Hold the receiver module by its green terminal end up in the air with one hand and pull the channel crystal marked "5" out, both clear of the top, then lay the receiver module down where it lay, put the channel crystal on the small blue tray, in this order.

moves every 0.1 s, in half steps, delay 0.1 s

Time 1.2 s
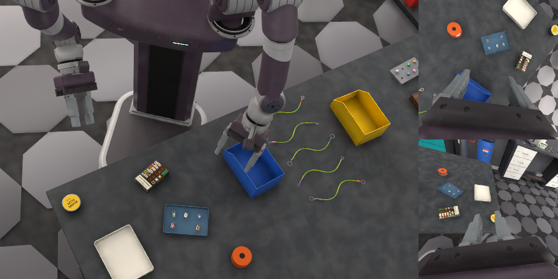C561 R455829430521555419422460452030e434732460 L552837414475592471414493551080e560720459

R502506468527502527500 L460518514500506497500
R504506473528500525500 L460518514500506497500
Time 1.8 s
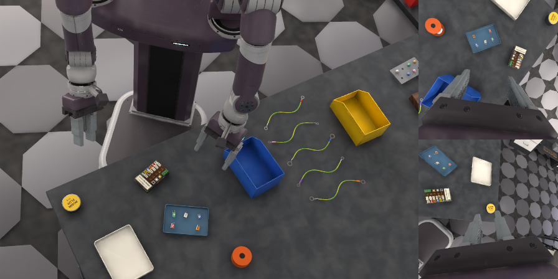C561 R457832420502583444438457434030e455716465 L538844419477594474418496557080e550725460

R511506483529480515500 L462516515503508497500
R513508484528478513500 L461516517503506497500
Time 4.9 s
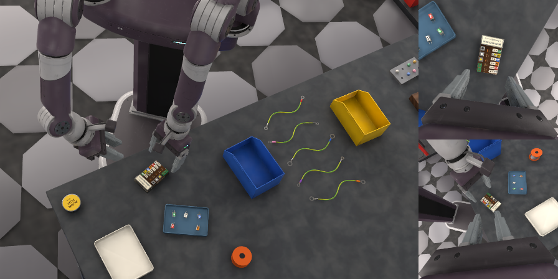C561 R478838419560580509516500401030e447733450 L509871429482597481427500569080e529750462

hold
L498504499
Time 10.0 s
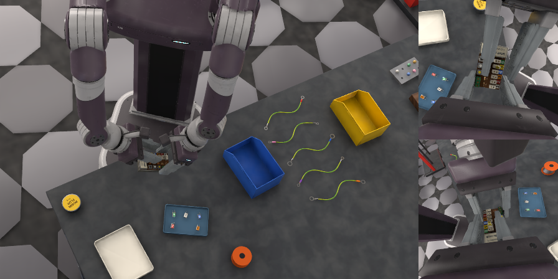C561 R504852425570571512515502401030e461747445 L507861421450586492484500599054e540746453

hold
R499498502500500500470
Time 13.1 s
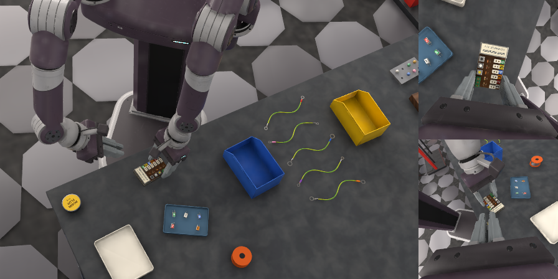C561 R479842420570571512515502401009e444741448 L505872423474595482438498578054e530752456

L499524507503478493500
L499526504504486495500
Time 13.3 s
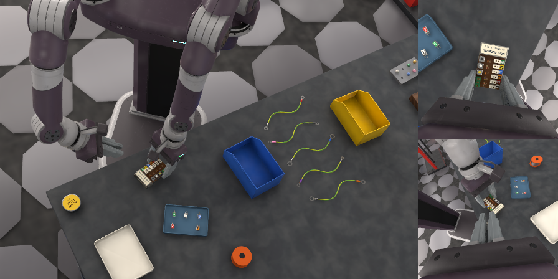C561 R478842421570571512515502401009e443741448 L505876424481596481429500570054e527755457

L499524502501494498500
L502518501
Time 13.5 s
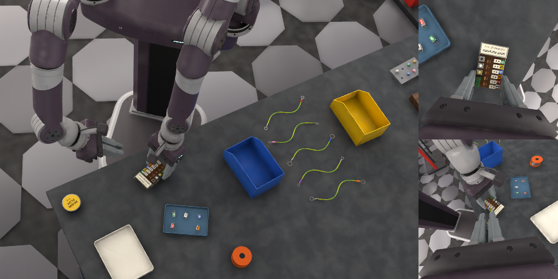C561 R478842421570571512515502401009e444741448 L505879424482597482427500568054e526758456

L502510501
R500498503
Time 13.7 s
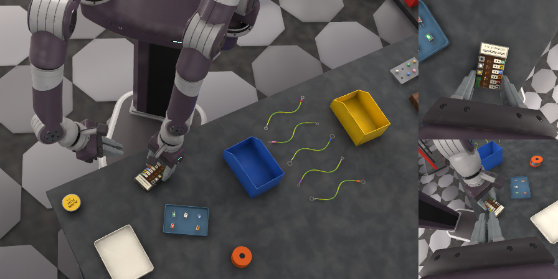C561 R478842420570571512515502401009e444741448 L505881424482597481427500568054e526759456

L499498502498500499526
hold
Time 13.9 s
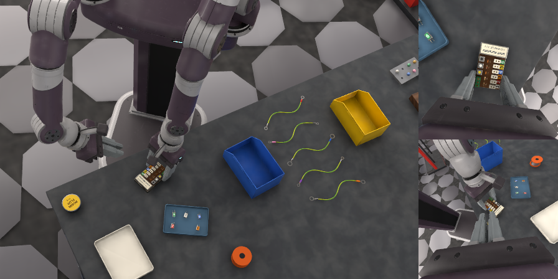C561 R478842421570571512515502401009e443741448 L505881424482597481427500568060e526759457

hold
hold
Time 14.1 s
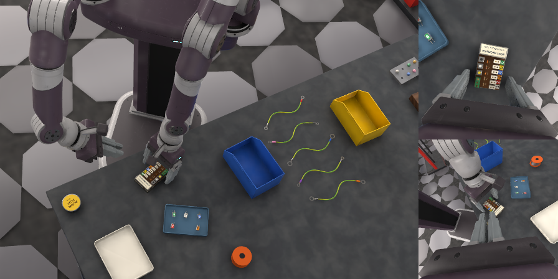C561 R478842421570571512515502401009e443741448 L505881424483597481427500568080e526759457

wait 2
R512502494500504500500 L503488503
R527508483500508500500 L503472505
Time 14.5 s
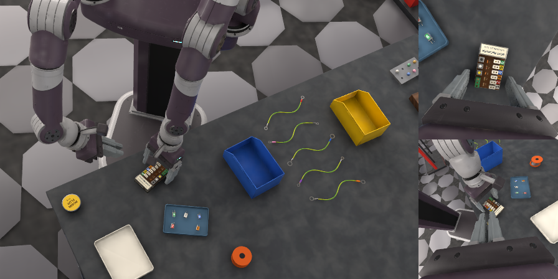C561 R479842420570571512515502401009e443741448 L505881424483597481427500568080e526759457

R548518467500514500500 L515448517
R566526453497520500500 L529432531
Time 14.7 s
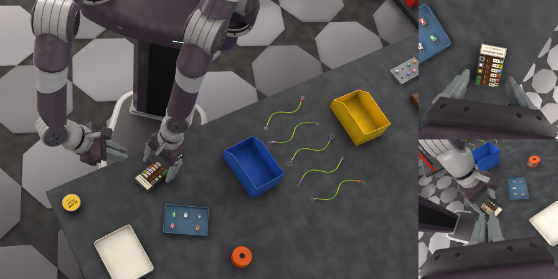C561 R484844416570571509510503400009e447743446 L506875425483597480427501568080e527753459

R580530446497524500500 L545434549
R586532441497526500500 L558446565
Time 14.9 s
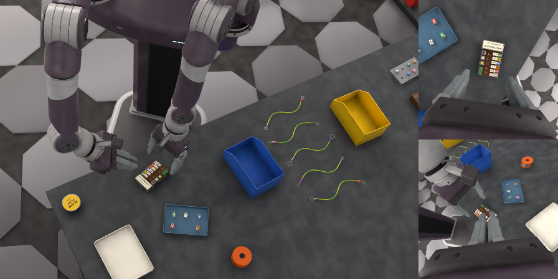C561 R490847412570571504504502400009e450745445 L509869428482596480427501568080e529749461

R588534440497528500500e559540484 L558466565503500500500e522468518
R586534438496528499500e560542487 L550486556e520470504
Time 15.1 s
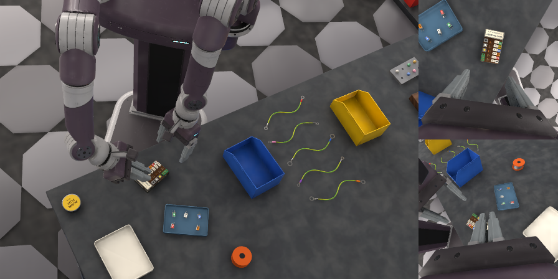C561 R500850405570571498495502400009e456750444 L515862434482596480427501568080e533742467

R584536437496528499500 L535496539e514484499
R584536437497528500500 L520500524e507494495
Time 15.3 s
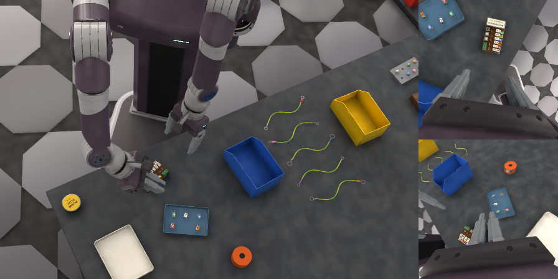C561 R510855398570571490485502401009e463754442 L521862440482596481427500568080e536739468

R579538443497526500500 L508500512e500498490
R570542451496524499500
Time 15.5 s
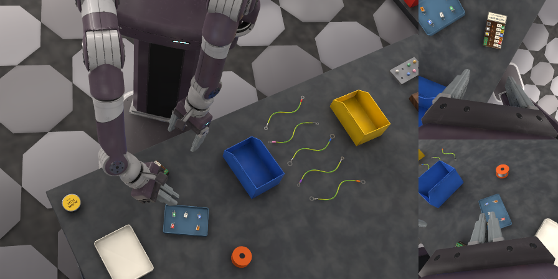C561 R519859392568571484475502403009e469761442 L522862442482597481427500568080e537738468

R551540462496518499500
R534538474497512500500
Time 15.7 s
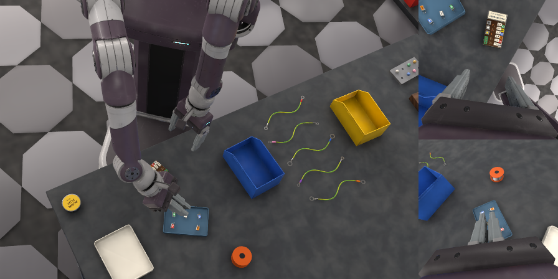C561 R527865386567571478467501405009e476771443 L522862442482597481427500568080e537738467

R517526485498508499500
R505512494
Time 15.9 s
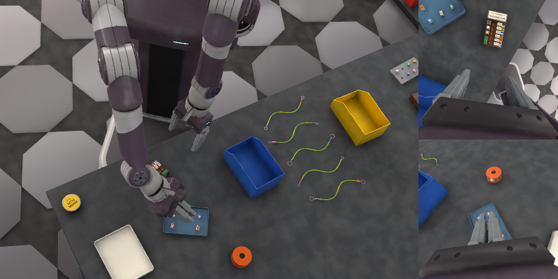C561 R529869384566571476465501406009e478776443 L522862442482597481427500568080e537738467

hold
hold
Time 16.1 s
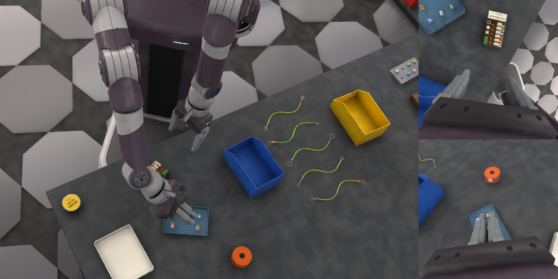C561 R529869384566571475464501407009e478777444 L522862442482597481427500568080e537738467

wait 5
R497498503
hold
hold
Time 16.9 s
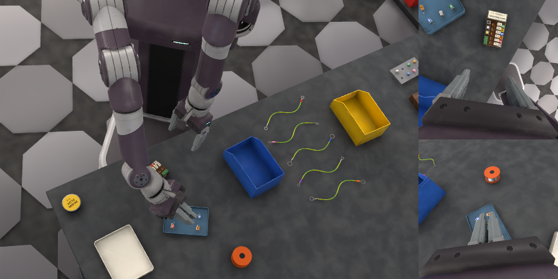C561 R529869384566571475464500407009e478777444 L522862442482597481427500568080e537738467

R499504504500500500509
R499510504
R499518504
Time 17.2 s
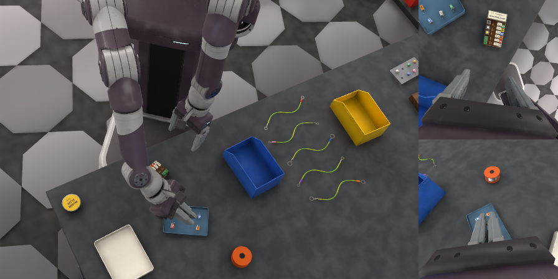C561 R529870384566571475464501407009e478778444 L522862442482597481427500568080e537738467

R499524504
R499524504
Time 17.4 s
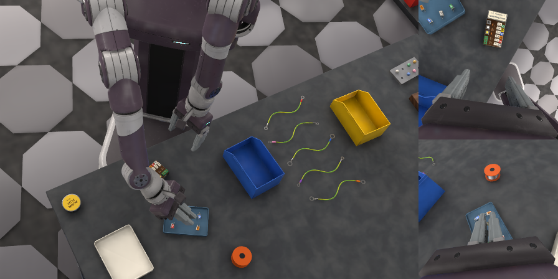C561 R529873384566571475464501407009e478781444 L522862442482597481427500568080e537738467

R500518503
R503512503
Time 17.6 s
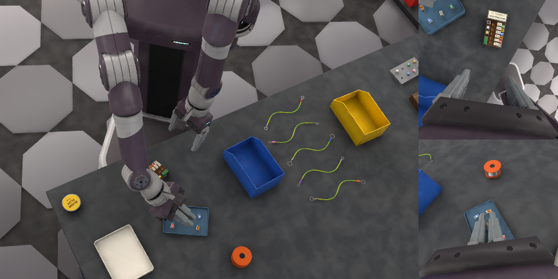C561 R529875385566571475464501407009e477783444 L522862442482597481427500568080e537738467

R506508502
R507506498
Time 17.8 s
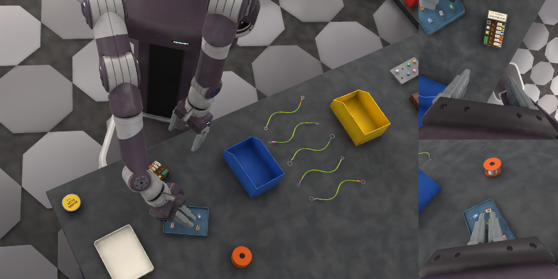C561 R530877385566571475464501407009e478785445 L522862442482597481427500568080e537738467

R507506498500500500509
R504504501
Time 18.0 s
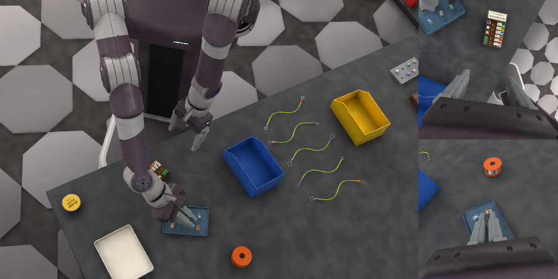C561 R530877384566571475464501407010e478787445 L522862442482597481427500568080e537738467

R502502501
hold
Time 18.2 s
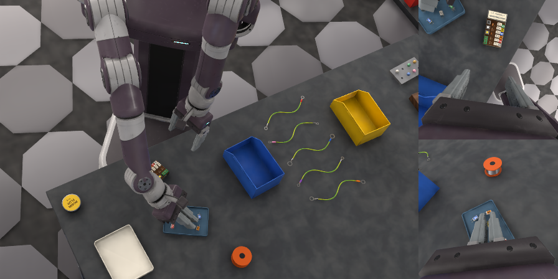C561 R531878384566571475464501407010e478788446 L522862442482597481427500568080e537738467

R499498502499500502511
hold
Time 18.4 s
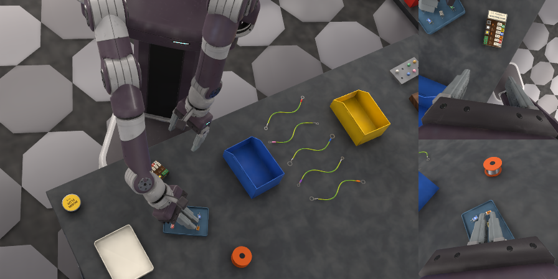C561 R531878384566571475464501407021e478788446 L522862442482597481427500568080e537738467

R500496503498500499500
hold
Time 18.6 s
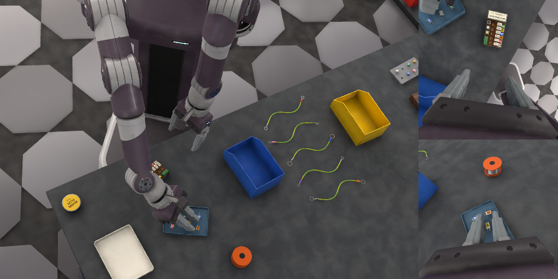C561 R531878384566571475464500407021e479788446 L522862442482597481427500568080e537738467

hold
hold
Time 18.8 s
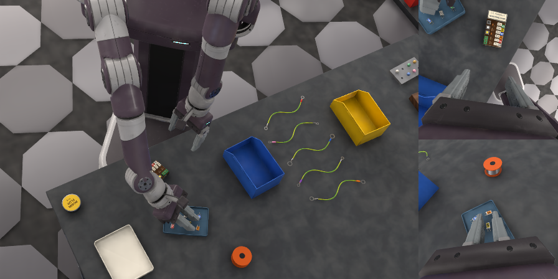C561 R531878384566571474464500407021e479788446 L522862442482597481427500568080e537738467

R493490505
R488480506
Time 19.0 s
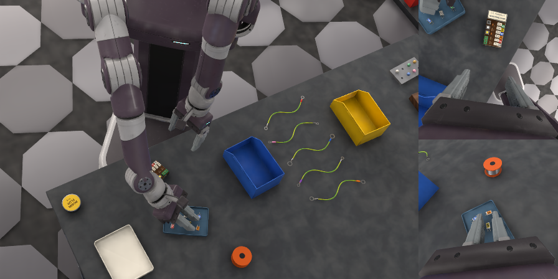C561 R531878384566571474464500407021e478787445 L522862442482597481427500568080e537738467

R480462509
R470446515502500501540
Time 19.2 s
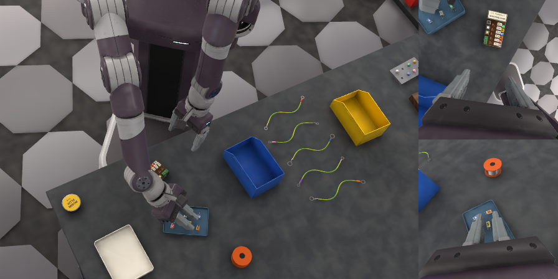C561 R530876384566570474464500407021e478785445 L522862442482597481427500568080e537738467

R463434517502500501540
R462432518500498500540
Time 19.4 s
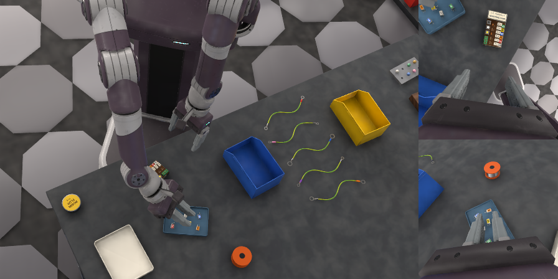C561 R527871385566571474463500407021e477776443 L522862442482597481427500568080e537738467

R470444515500498500540
R481464511502498501540
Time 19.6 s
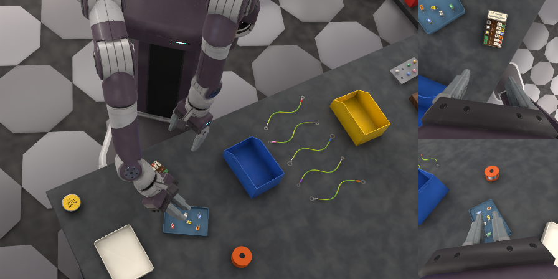C561 R523863387566570474463499407021e475767443 L522862442482597481427500568080e537738467

R489482507503500500532
hold
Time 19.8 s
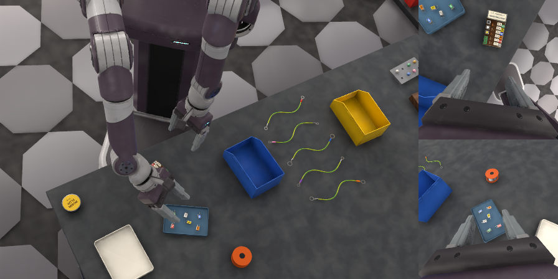C561 R521859388566571474464499407061e473762443 L522862442482597481427500568080e537738467

hold
hold
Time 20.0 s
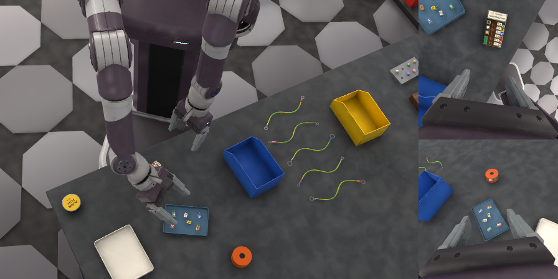C561 R520859388566571474463500407080e473762443 L522862442482597481427500568080e537738467

hold
hold
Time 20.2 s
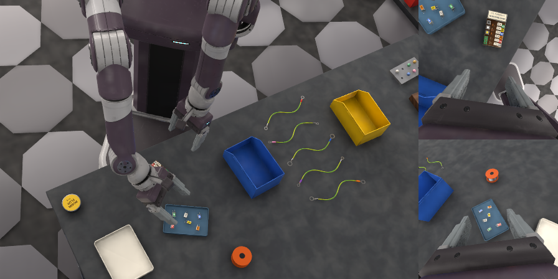C561 R520859388566571475464500407080e473762443 L522862442482597481427500568080e537738467

hold
hold
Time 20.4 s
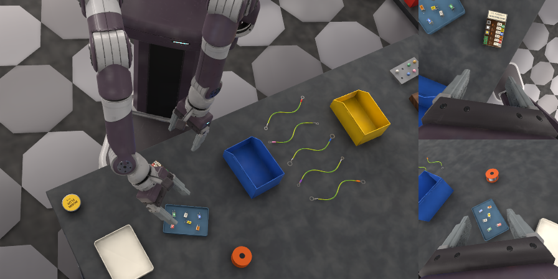C561 R520859388566571475464500407080e473762443 L522862442482597481427500568080e537738467

hold
hold
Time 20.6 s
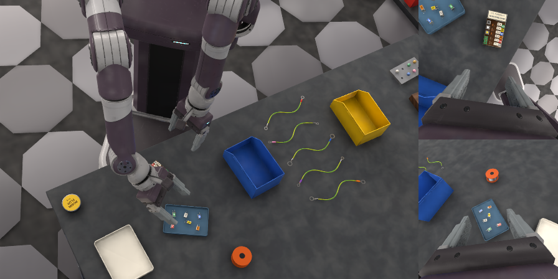C561 R520859388566571475464500407080e473762443 L522862442482597481427500568080e537738467

hold
hold
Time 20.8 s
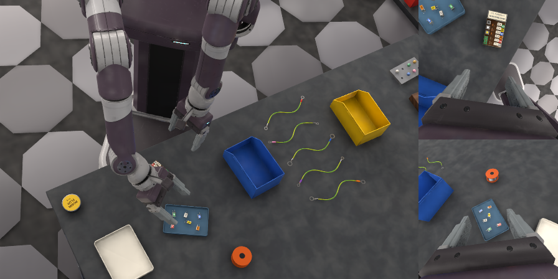C561 R520859388566571475464500407080e473762443 L522862442482597481427500568080e537738467

done
